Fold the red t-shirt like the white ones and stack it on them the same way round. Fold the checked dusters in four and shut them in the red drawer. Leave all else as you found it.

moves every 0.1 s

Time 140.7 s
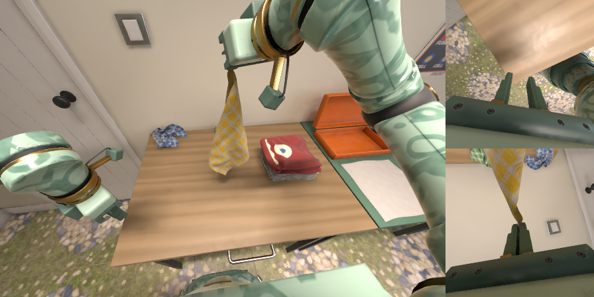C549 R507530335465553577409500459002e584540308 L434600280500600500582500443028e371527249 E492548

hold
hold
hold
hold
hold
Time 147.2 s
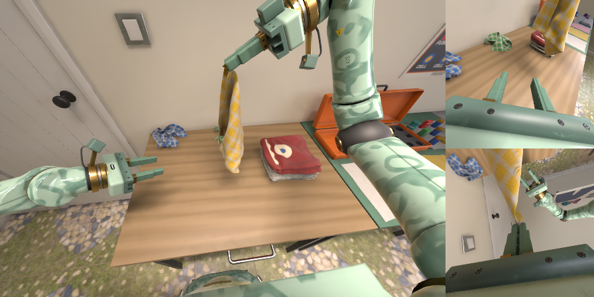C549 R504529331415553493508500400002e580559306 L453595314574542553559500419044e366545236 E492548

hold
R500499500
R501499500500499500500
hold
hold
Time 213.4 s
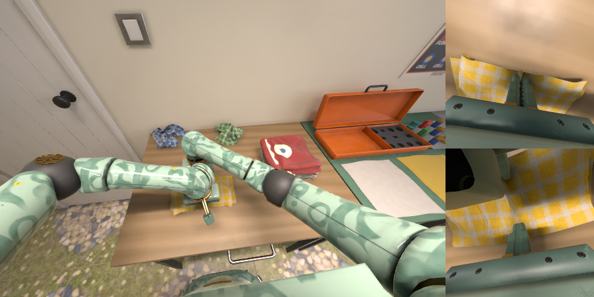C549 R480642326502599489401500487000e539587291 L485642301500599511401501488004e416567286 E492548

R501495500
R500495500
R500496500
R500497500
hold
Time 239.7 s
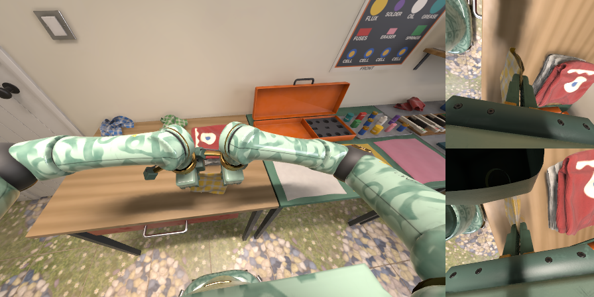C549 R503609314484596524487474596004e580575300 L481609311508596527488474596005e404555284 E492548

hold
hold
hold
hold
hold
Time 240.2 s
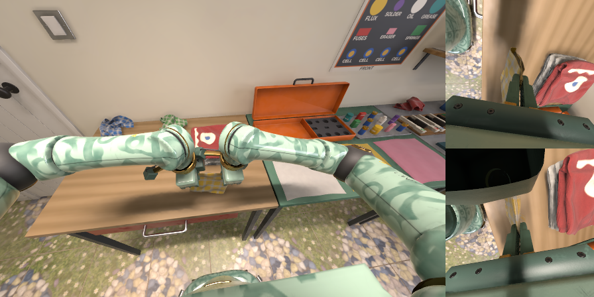C549 R503609314484596523487474596004e581575300 L481609311509596527488474596005e404555284 E492548

hold
R499500504502500500500 L500500504502500500500
R499501510504500501500 L500501510504500500500
R499503516507500502500 L499503516507500501500
R499505520509500502500 L499505520509500501500
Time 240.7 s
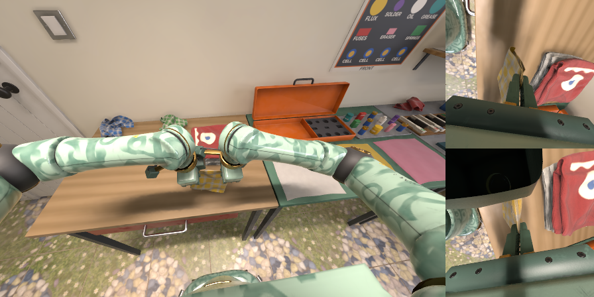C549 R502610318483594528487470594004e581577299 L481610315508594532488469594004e405557284 E492548

R498506522510500502500 L500506522511500501500
R498507522511500502500 L500507523511500501500
R498508522512500503500 L499507522511500501500
R498508521512500503500 L499508522512500501500
R499509520512500503500 L499509521513500501500
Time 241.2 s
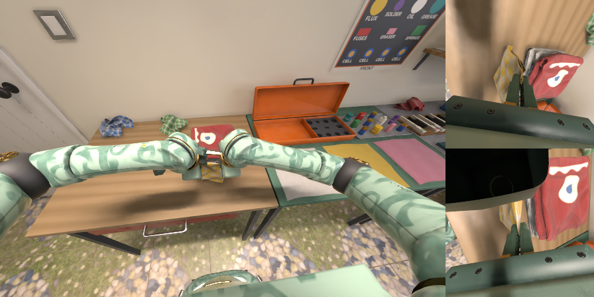C549 R501614329480587545488452587004e582582295 L481614326507587549488452587004e406562283 E492548

R499510519513500502500 L499510519513500501500
R499508515511499502500 L499509515511500501500
R499506510508499501500 L499507511508500501500
R500503505505500501500
R500501502 L500500501502500501500
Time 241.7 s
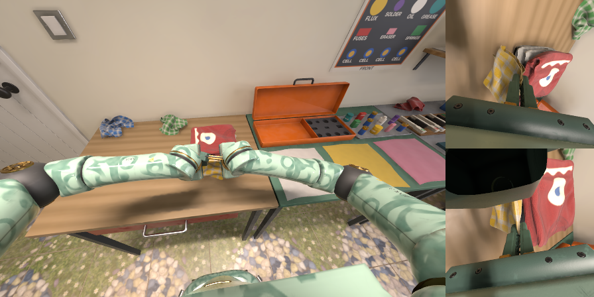C549 R501618336478578558489439578004e584586292 L480618334506579562489439579004e407567282 E492548

hold
hold
hold
hold
hold
hold
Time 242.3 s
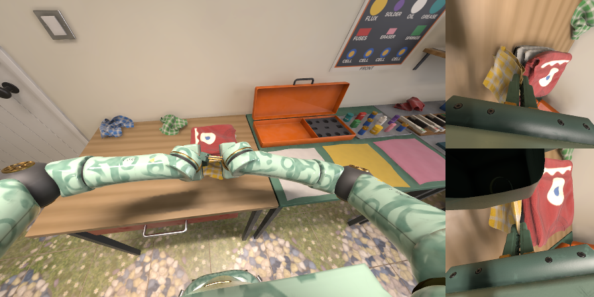C549 R501618337478578559489438578004e584586292 L480618334505578562490439578004e407567282 E492548

R500502497501500500500 L501502498501500500500
R501505495 L501505496502500500500
R501508493503500501500 L502508493503500500500
R502509491504500501500 L502510491504500500500
R502510489504500501500 L502511490505500500500
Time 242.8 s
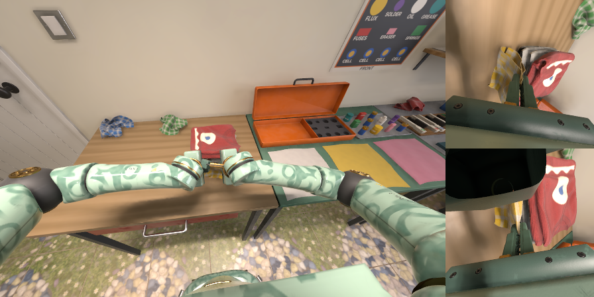C549 R502621333477575562490435575004e585588290 L481621331505575566489435575004e408570281 E492548

R502510488504500501500 L502511489505500500500
R502510488 L502510489504500501500
R502509488503500500500 L502509488503500501500
R502508488503500500500 L502509488503500500500
R502509487503500500500 L501509487503500500500
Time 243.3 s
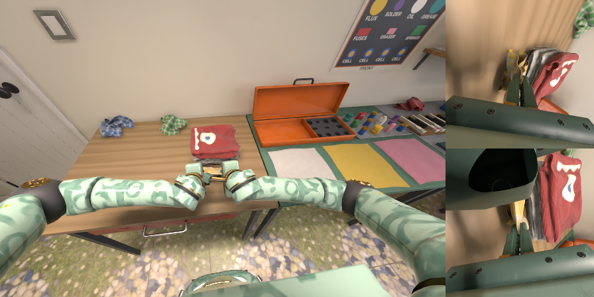C549 R503626327477572566490431572004e587592285 L482627325505571570490430571004e408576278 E492548

R502509487503500501500 L501509487502500501500
R502509487 L502509487502500501500
R502510487502500500500 L502510487
R501510487 L502510487501500500500
R501509487 L502510487501500500500
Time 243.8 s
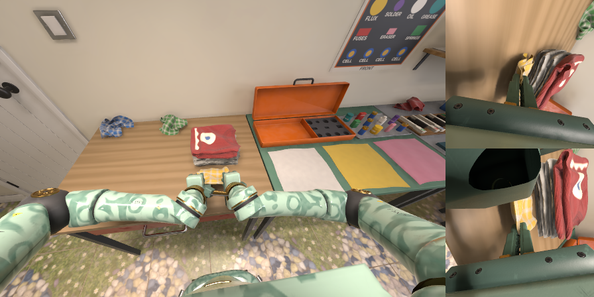C549 R504632321477570568490429569004e588596280 L483632318504569572490429569004e409581275 E492548

R502509487501500500500 L502510488
R503510487 L502510487501500500500e503506496
R502510488 L502510488
R501508490 L502508490
R501506493 L501507492
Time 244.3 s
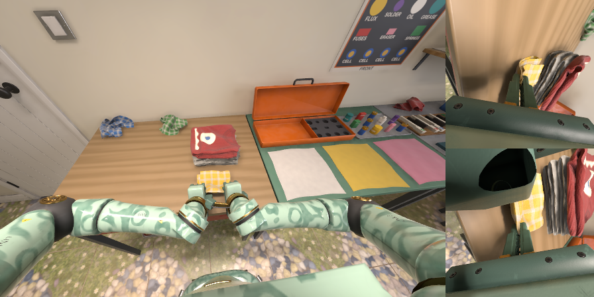C549 R504637315477569568490428569004e589598276 L484637312504569573490428569004e410585272 E492548

R500503496
R500501498
hold
hold
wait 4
R500499500500500500510 L500500500500500500510
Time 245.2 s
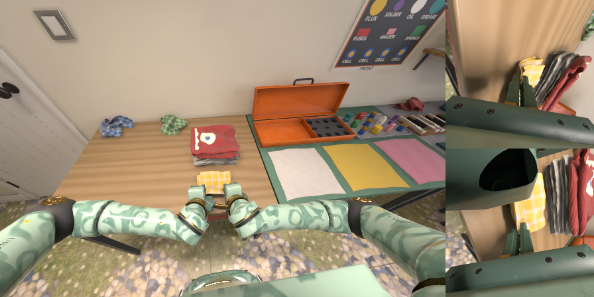C549 R505637314477569568490428569005e589599276 L484637312504569573490428569006e410586272 E492548

R500499500500500500504 L500500499500500500504
hold
R500500499500500500503
L500499500
hold
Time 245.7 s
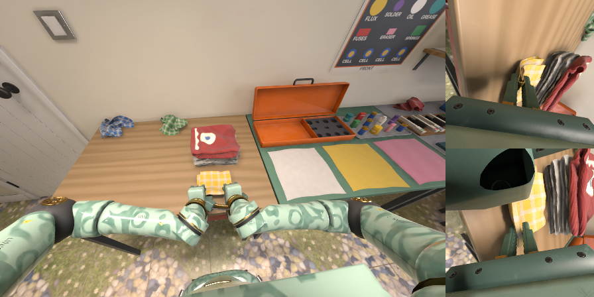C549 R505637314477569568490428569012e589599276 L484637312504569573490428569010e410586272 E492548

R500499500500500500506 L500499500500500500509
hold
hold
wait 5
R501499496500500501503 L500499495500500500503
R502497491500500501506 L501497490500500500506
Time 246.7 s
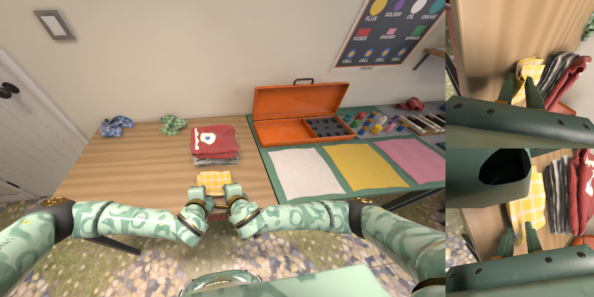C549 R505637313476569568491428569024e590599275 L484637310505569572490428569025e410586271 E492548

R504495486 L501494485
R505492483499500500500 L500492482499500500500
R506489482497500500500 L500489481497500500500
R506487483496500500500 L499488482495501499500e496501498
R506485488494500500500e504499501 L497485486494501498500e493496500
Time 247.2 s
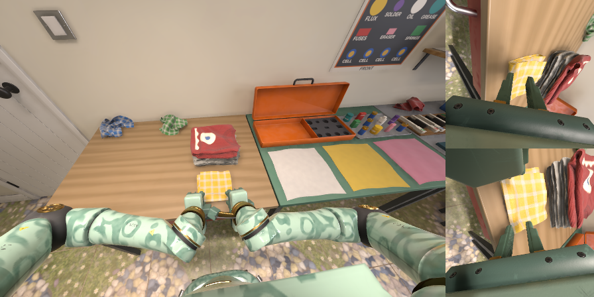C549 R507632305476572565491432572024e592600272 L484632302506572569490432573025e408588269 E492548

R506484493492499499500 L494484490492500498500e490492501
R507483499491500498500 L491483493491500499500
R509483501490500498500 L489483495490500499500
R511483502490500499500 L488483497490500499500
R513484503490500499500 L488484498490500498500
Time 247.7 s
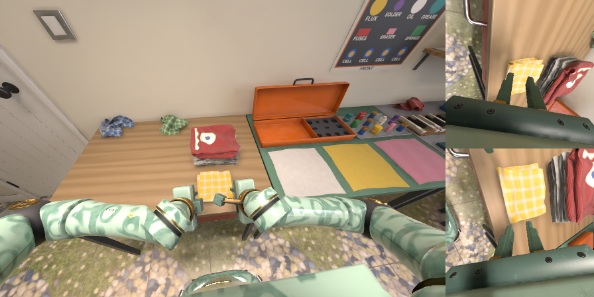C549 R512623304477582552489445583024e594597274 L479623299508583556489445583025e402583269 E492548

R513484504490500498500 L488484499491500498500
R513484506491500498500 L486484501491500499500
R514485507492500498500 L486485503491500499500
R515486507492500499500 L486486504492500499500
R514487508492500499500 L485486506493500499500
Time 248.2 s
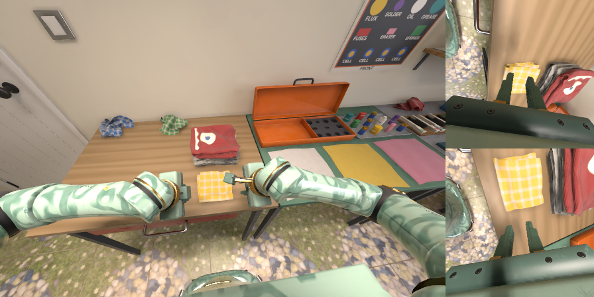C549 R519615307478590538488459590024e599590280 L471615300510590542488459590025e394573270 E492548

R513488509493500499500 L485487507493500499500
R511490508495500499500 L488490506494499499500
R508493505496500499500 L492493504496499500500
R504496503 L496496502498500500500
hold
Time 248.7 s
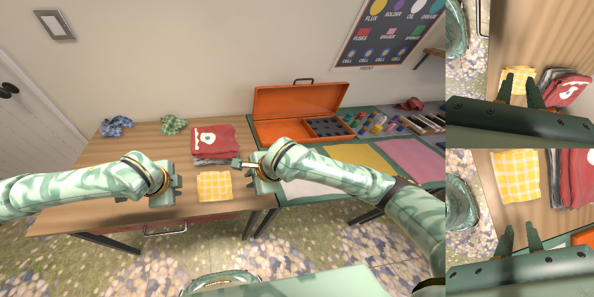C549 R524612310479593531488466593024e602583283 L467611302511593535487466593025e390567269 E492548

hold
hold
R499496505501496499500 L498497504500504502500
R498493511501492497500 L496494509500508503500
R496488518501487495500 L493490515500512504500
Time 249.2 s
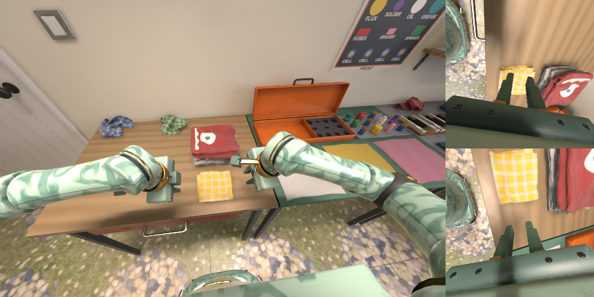C549 R523610313480593530480466592024e602582285 L466610305511593534495466594025e389566269 E492548

R495485523502484494500 L492488517500516506500
R494484525502482494500 L492487519500518507500
R494485525502482494500 L492487520500518507500
R494486524502482494500 L492488520500518506500
R494487524502482494500e486494512 L492490519500518506500
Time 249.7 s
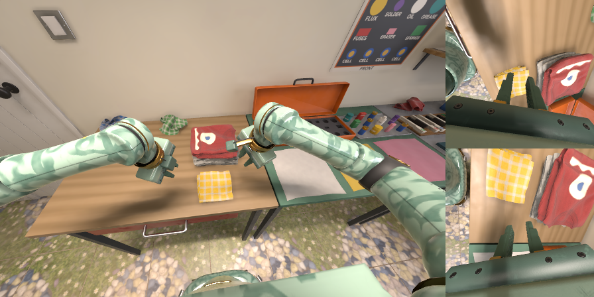C549 R520602326481594527448467579024e596576293 L461604315511594531529467590025e389561271 E492548

R494489523502482494500e484496511 L493491519500518506500
R494491523502482494503 L494493519500518507500
R494494522503482494500 L494495518500518507500
R494497521503482494500 L494496518501518507500
R494498521504482494500 L494498518503518507500
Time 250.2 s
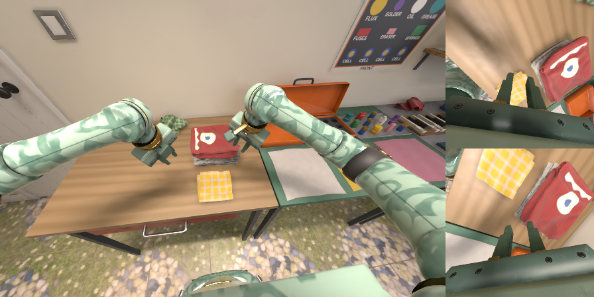C549 R517599338483596524422472556027e588574298 L458601325509596528560472575025e391559274 E492548

R494498521506483494500 L494499519504518507500
R494499521507483494500 L495499519504517508500
R493499521507483494500 L496499519504517508500
R493499520506483495500 L496499518504517507500
R493499519506483495500 L496499518504517507500
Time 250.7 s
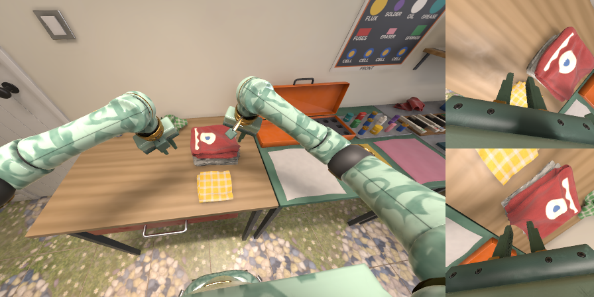C549 R514599349485595529406477526027e580575300 L456601335506595532584478550025e394560276 E492548

R492499519507483494500e484504502 L497499519504517508500
R492499519507483494500 L498499519504517508500
R492500518506482494500 L498499519504517507500
R492499518506482495503 L498499518505518507500
R492498518507483495500 L499499518505518507500
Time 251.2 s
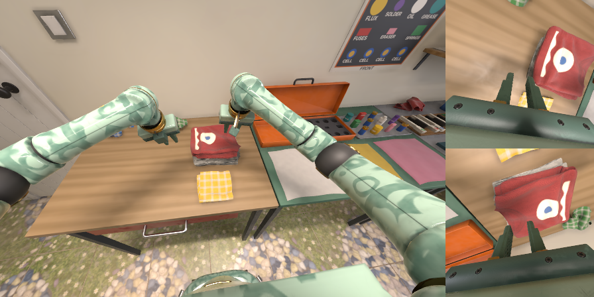C549 R510599359485593534401487492030e573575302 L455601346505593537597487519025e397561278 E492548

R491498517507483494500 L500499518504517508500
R491499516506483494500 L500500518504517508500
R491500515506483495500 L501500517504517507500
R493499512506486496500 L500499514504514506500
R495499508504490497500 L500499509503510504500
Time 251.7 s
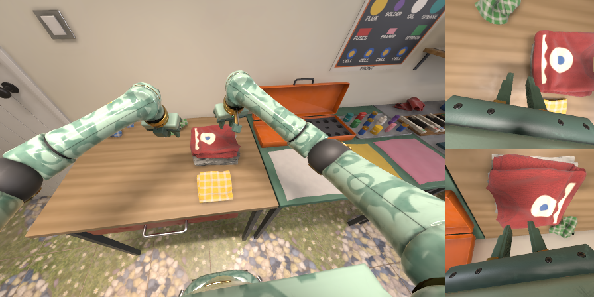C549 R506599367484591539407499464030e568573303 L455601354505591542600499490025e401561281 E492548

R497499504502494498500 L500499505
hold
L501499500500500500500
hold
hold
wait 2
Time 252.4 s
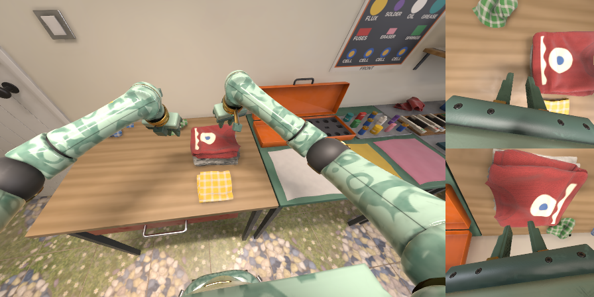C549 R505599368484591539408500461030e567572304 L455601355505591542599500488025e402562281 E492548

B502503500
B505507500
B508512500
B511515500
L499500499 B514519500
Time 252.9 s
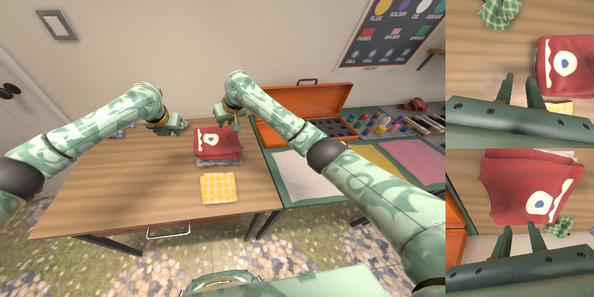C549 R505599368484591539408500461030e567572304 L455601355505591542599500488025e402562281 E492548

B516522500
B518525500
B519527501
B521530501
B522531500
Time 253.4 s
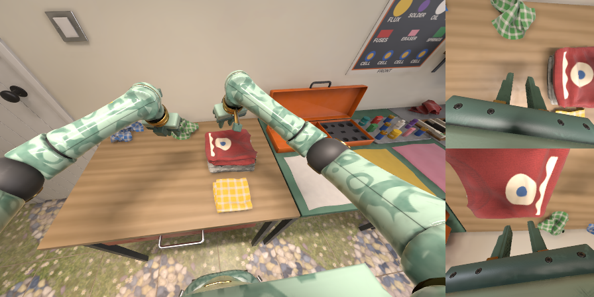C549 R505599368484591539408500461030e567572304 L455601355505591542599500488025e401562281 E492548

B523533500
B524534500
B524534500
B524533500
B523532501
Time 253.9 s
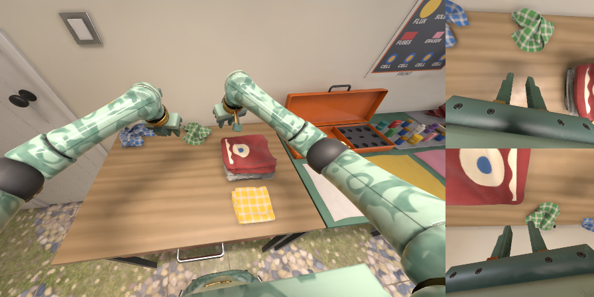C549 R505599368484591539408500461030e567572304 L455601355505591542599500488025e402562281 E492548

B522532501
B521530500
B520528500
B518525500
B516522500
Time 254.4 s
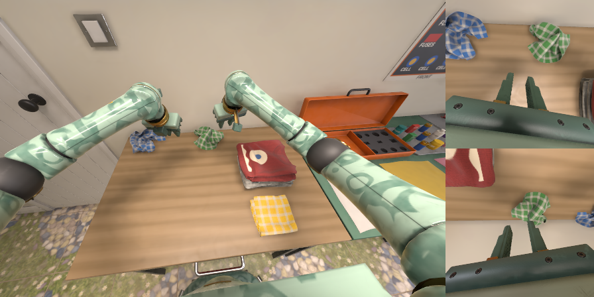C549 R505599368484591539408500461030e567572304 L455601355505591542599500488025e402562281 E492548

B514519500
B511515500
B508511500
B505508500
hold
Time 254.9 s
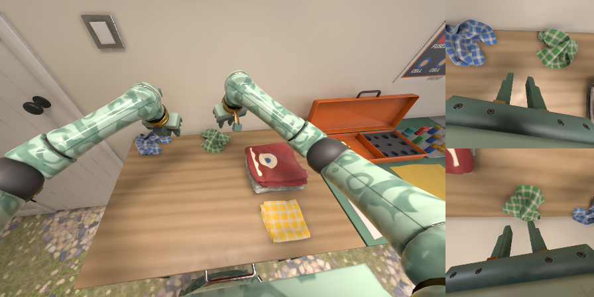C549 R505599368484591539408500461030e567572304 L455601355505591542599500488025e402562281 E492548

hold
hold
hold
hold
R504499496501498501500 L503502505
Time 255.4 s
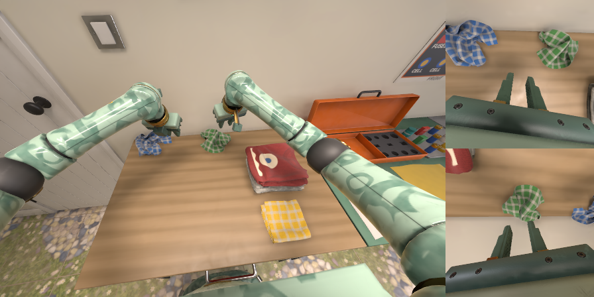C549 R505599368484591539408500461030e567572304 L455601355505591542599500488025e402562281 E492548

R509498492502497501500 L508504511501500500500
R514498486503495502500 L514508517502501500500
R517497482504493503500 L517511522
R519496479504491503500 L519513524502501500500
R520495478505491503500 L519513524503502500500
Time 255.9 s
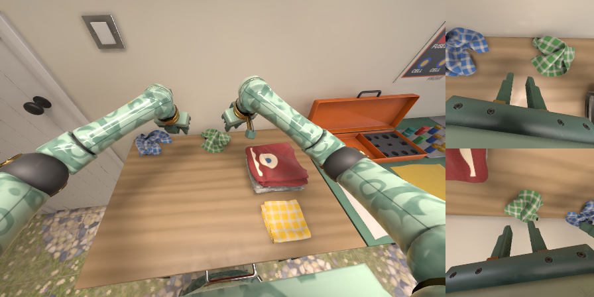C549 R512597361476587542412500452030e580577299 L462606364506590544599500487025e412563286 E492548

R519495476505491503500 L518515522504502499500
R519495474505490504503 L517516520
R518495473505490505500 L516517517503501500500
R517494473506491506500 L515518514503501500500
R516494472507491507500e533509470 L513519512503501500500
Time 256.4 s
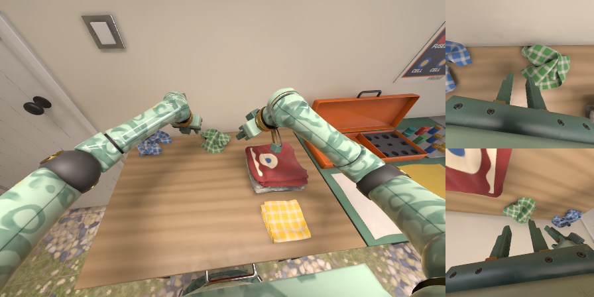C549 R521595348463580547422499438033e598581288 L471615374508588547599500484025e425566289 E492548

R515493472508490508500e533509466 L512520510
R514493472508490509500 L512520509502501500500
R514493471508491509500 L511521508502501499500
R513492471508491509503 L509521507
R512492471508491509500 L508521505502500500500
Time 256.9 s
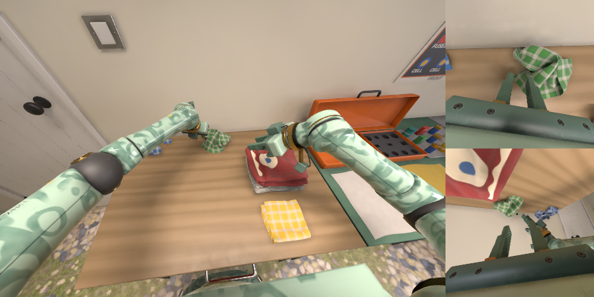C549 R529591333444566550433499426036e616582269 L476626379509587549599500483025e436569290 E492548

R509493476506493507500 L506518503
R506495482505495505500 L504513501501501500500
R503497491503497503500 L501506501
R501499497 L499502500501500500500
hold
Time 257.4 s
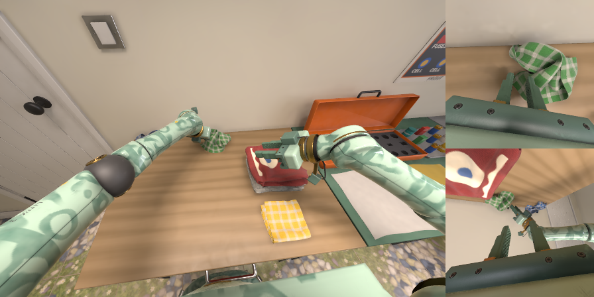C549 R532589325435557550440501420036e624578258 L478632380509586551598500482025e440570289 E492548

hold
hold
hold
L500502500
L500506500
L500509500
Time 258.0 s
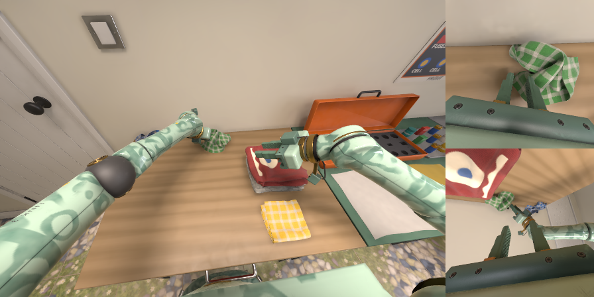C549 R532589325435557550439500420036e624579258 L478634380509586551598500482025e441571289 E492548

L500512500
L500513501
L500513501
R500499499 L500510500
Re498503499 L499507500
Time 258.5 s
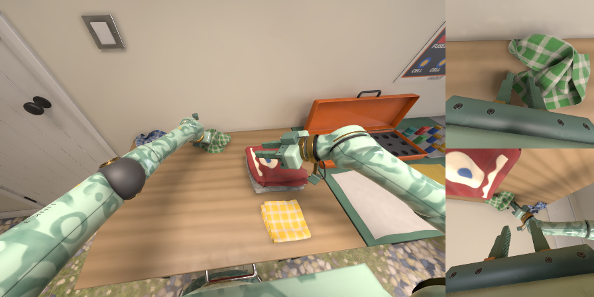C549 R532589325435557550439500420036e624579258 L478640381509586551598500482025e447571288 E492548

L499503500
hold
hold
hold
L500500500
L500501500
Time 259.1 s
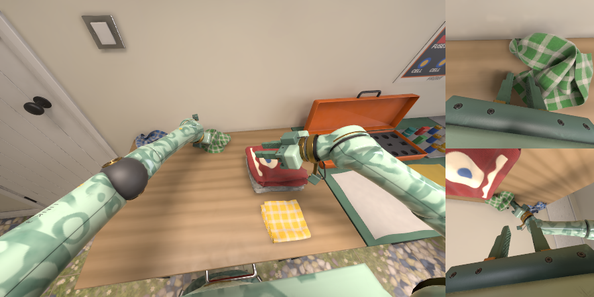C549 R532589325435557550440500420036e624579258 L478641381509586551598500482025e448571288 E492548

L501501501
L501501501
L500501501
L500501500
L501501500
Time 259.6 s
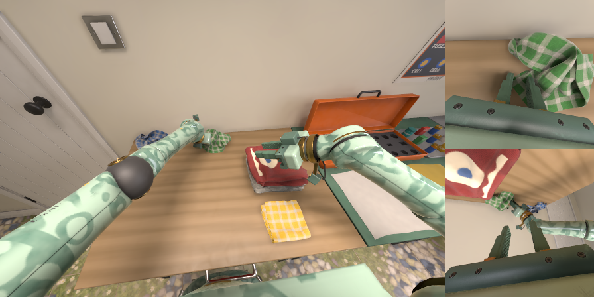C549 R532589325435557550439500420036e624579258 L478642381509586551598500482025e452570288 E492548

L500502501
L500502500
L500502499499500500500
hold
hold
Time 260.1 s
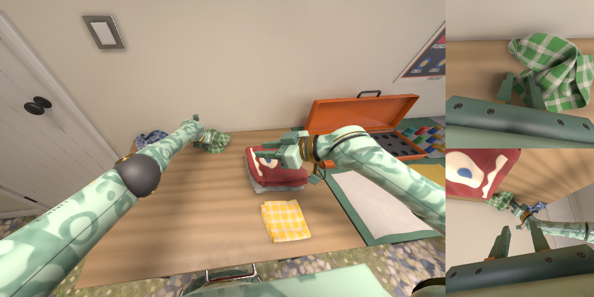C549 R532589325435557550439500420036e624579258 L478642382509586551598500482025e456568289 E492548

hold
hold
hold
L500502499500500500496
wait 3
L499502499499500500495
